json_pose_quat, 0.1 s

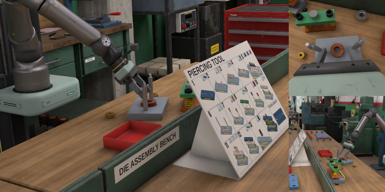R 599 2 73, 59 25 -77, 39 -92 0, 69. Base. Camera 1499 -1366 552, -53 80 -29, 84 54 -5
{"arm": {"position": [0.599, 0.002, 0.073], "rotation": [0.069, -0.921, -0.186, -0.335], "gripper": 0.069}, "base": [0.000, 0.000, 0.000]}

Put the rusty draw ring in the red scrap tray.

{"arm": {"position": [0.599, 0.003, 0.070]}}
